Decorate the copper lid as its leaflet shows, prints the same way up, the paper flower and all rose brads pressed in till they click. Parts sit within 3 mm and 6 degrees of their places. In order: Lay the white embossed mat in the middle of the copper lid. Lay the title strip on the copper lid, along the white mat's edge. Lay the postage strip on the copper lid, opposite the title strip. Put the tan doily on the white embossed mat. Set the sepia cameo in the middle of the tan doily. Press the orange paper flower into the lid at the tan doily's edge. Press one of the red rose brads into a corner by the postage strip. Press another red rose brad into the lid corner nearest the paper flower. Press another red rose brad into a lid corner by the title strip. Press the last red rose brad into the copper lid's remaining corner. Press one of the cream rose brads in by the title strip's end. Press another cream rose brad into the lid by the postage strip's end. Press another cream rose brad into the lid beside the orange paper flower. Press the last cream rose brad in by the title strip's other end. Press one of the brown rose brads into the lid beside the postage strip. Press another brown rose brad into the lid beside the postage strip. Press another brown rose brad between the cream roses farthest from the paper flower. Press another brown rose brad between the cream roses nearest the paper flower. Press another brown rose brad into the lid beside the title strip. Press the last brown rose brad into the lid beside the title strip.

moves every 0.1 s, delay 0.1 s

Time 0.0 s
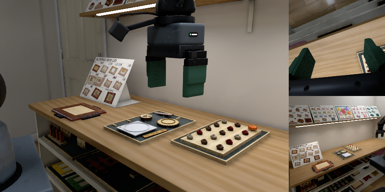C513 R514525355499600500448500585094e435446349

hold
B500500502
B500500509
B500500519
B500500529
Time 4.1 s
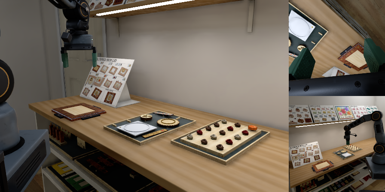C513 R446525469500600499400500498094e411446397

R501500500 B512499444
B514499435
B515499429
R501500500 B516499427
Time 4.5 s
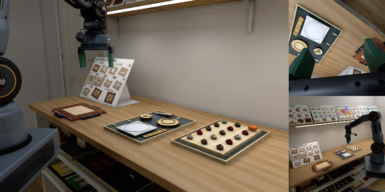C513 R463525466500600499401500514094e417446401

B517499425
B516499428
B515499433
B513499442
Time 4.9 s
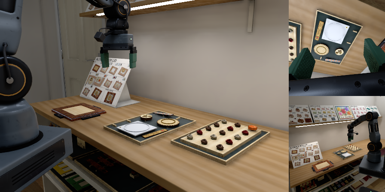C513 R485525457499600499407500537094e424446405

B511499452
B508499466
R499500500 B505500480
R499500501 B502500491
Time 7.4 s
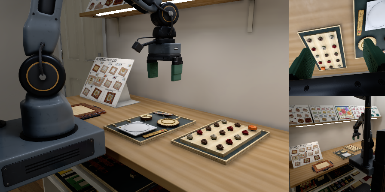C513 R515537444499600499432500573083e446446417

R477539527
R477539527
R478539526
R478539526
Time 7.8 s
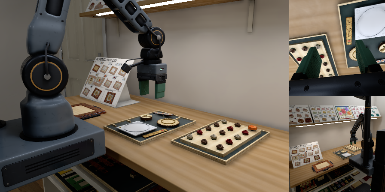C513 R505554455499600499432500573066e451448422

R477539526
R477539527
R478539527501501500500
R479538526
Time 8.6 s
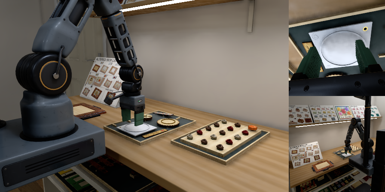C513 R487584474500600499432500574066e462459445

R498504503
hold
hold
R507502505
R513504510
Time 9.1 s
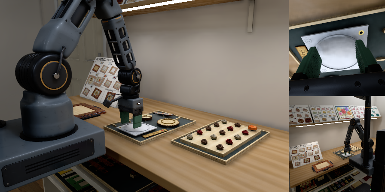C513 R487585475500600500432500574066e463460446

R513507511
R510507509
R506507505
R503506502500500500514
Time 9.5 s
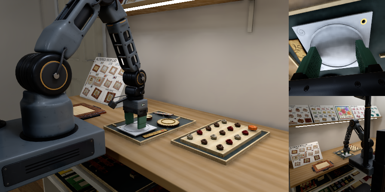C513 R492588480499600500432500574066e466463449

R501504500
R500501500
hold
hold
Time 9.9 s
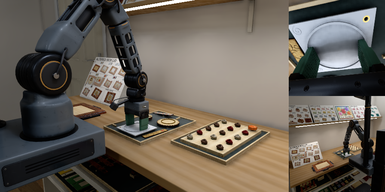C513 R492589480499600499432500574077e466464450

hold
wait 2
R500494500
R499488500500499500500
R496482503500497500500
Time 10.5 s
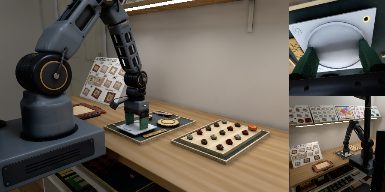C513 R492587480499600500432500573077e465462449

R491480508500495500500
R483485516500490500500
R476492522500486500500
R472496526500483500500
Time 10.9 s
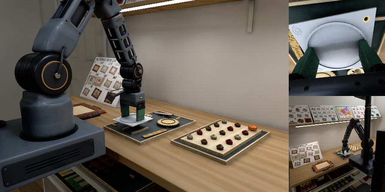C513 R485581486500600499423500563077e459459448

R470496528500482501500
R469497529501481501500
R469498529501481501500
R469498528500482500500
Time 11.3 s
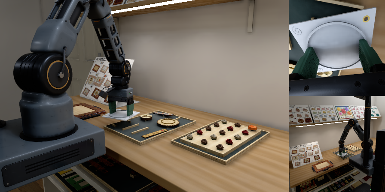C513 R472579498499600500408499539077e452460453

R469499528500482500500
R469499529500481501500
R469499529500481501500
R470500528500482501500
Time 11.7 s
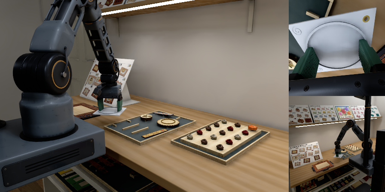C513 R457579512499600499400499509077e445462459

R470500528501482501500
R469500528501481501500
R469499528500481501500
R469500528500482501500
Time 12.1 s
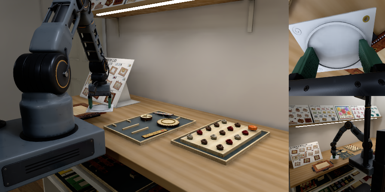C513 R445579522498600499401498484077e439467465

R469500529500482501500
R469501528500482500500
R470502528500482500500
R470503528501481501500
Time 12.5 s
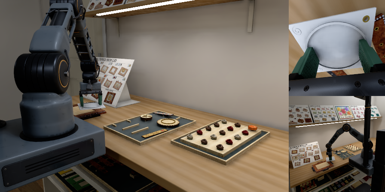C513 R431579534498600498409497458077e433473472

R470504528501481501500
R471506526500483501500
R475507522500486501500
R483510516500490500500
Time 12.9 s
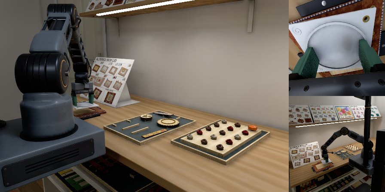C513 R418582546498600497424496435077e427482478

R490512509500494500500
R496509504
hold
hold
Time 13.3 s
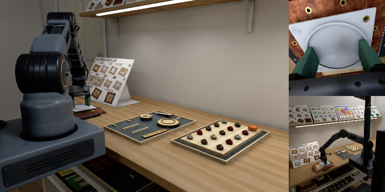C513 R416585548498600497426496433077e425487480

hold
hold
R496502505
R491505511
R490506512
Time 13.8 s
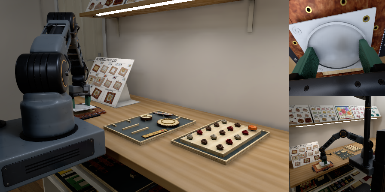C513 R415586549498600497426496433077e424489481

R492506509
R494505507
R495505505
R498505503
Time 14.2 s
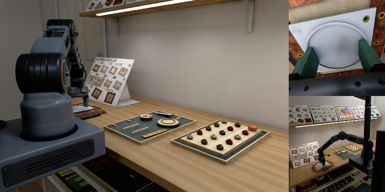C513 R412588553498600497426496433077e423494483

R500504501
R501503501
R502501501
R501501501501499499500
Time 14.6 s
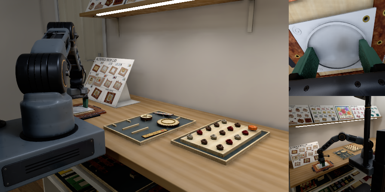C513 R412590554498600497426496433077e423495484

R500502500503499498500
R499502499502500498500
hold
hold
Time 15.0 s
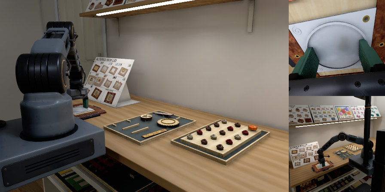C513 R412591554500600499426499432077e422495484

hold
R500500500500500500490
R500500500500500500490
R500499500500500500490
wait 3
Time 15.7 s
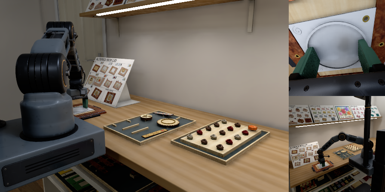C513 R412591554500600499426499432067e422495484

hold
hold
R500491500
R502482498500501500500
R509480491500505500503
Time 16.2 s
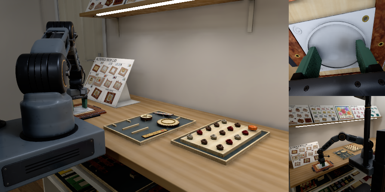C513 R412587553500600499426499433067e422492482

R517485482500509500462
R526491473500513500500
R531496466500516500500
R534499464500518500500
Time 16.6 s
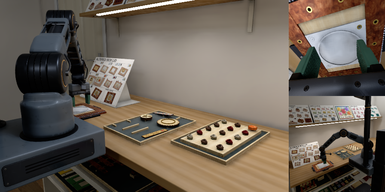C513 R420583545500600499417500444070e428480476

R534500464500518500500
R534500464499518500500
R534500463499518500500
R534500463500518500500
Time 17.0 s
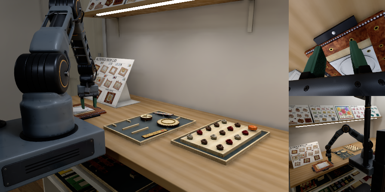C513 R435582529499600499405499469038e435471469

R534500463500518499500
R534500464499518499500
R533500464499518500500
R534500464499518500500
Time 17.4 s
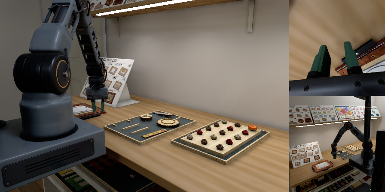C513 R450582514500600499400500496029e442464462

R534499464500518500500
R534500463500518500500
R534500463499518500500
R534500464499518499500
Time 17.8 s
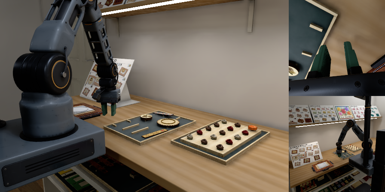C513 R465582498499600500403499523029e450460454

R534500464500518499500
R534501464500518500500
R534501464499518500500
R535502464499518499500
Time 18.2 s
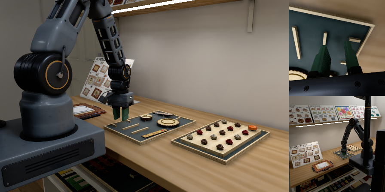C513 R481583481499600500414499552029e458458447

R534503464500518499500
R533504465500517500500
R531504468499516500500
R526503473499513500500
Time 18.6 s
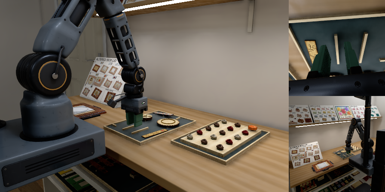C513 R494584467499600500428499570029e466459440

R519503480499510500500
R511502490
R504500497500501499500
hold
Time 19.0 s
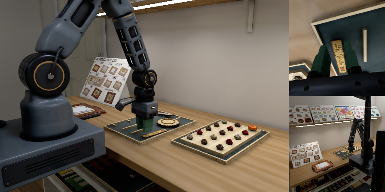C513 R500585461499600499437500578029e469459438

R500500500
R500502501
R500507501
R500513501
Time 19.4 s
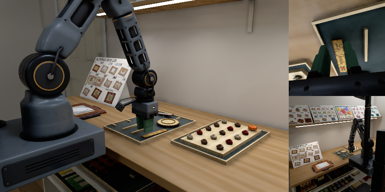C513 R500585461499600500437500578029e470460438

R500514501
R500512500500501500500
R500509500
R500506500
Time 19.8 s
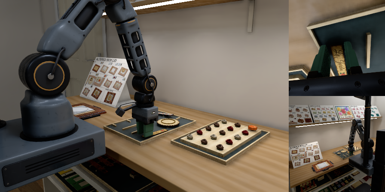C513 R500591461499600499438500578029e474463441

R500503500
hold
hold
R500500500500500500492
hold
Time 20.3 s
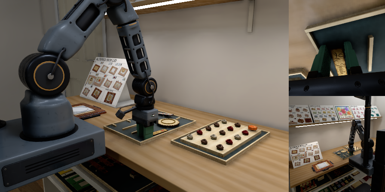C513 R500592461499600500438500578029e474464441

hold
hold
hold
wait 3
R500494500
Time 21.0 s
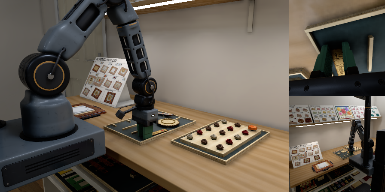C513 R500592461499600499438500578022e474464441

R499488501
R494482505
R488479511
R477482520500499500500
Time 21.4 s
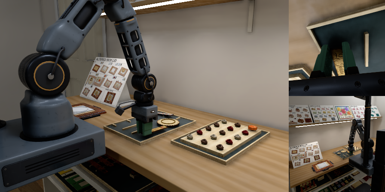C513 R499586462499600500438500578022e468459439

R468487529
R462491535500499500500
R460492537
R459494537
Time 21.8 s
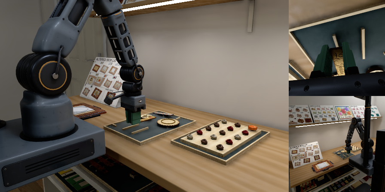C513 R485581475500600499437501578022e457456444

R458496537500499501500
R458498538
R458498538
R459499538501499501500
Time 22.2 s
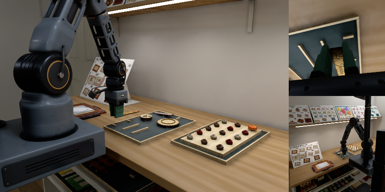C513 R465579492500600499436501577022e448457451

R458500538
R458500539500499501500
R458500538
R458500538500499501500
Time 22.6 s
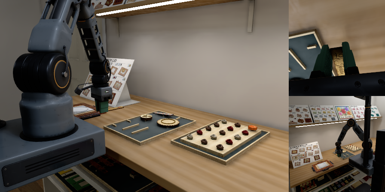C513 R449579506500600498435501576022e439461458

R458501538
R458501538
R458501539500499501500
R459501539
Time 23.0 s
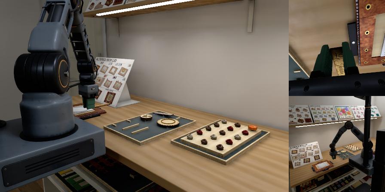C513 R428579524499600498434501575022e431468466

R458502538
R458503538500499501500
R458503538
R459504538
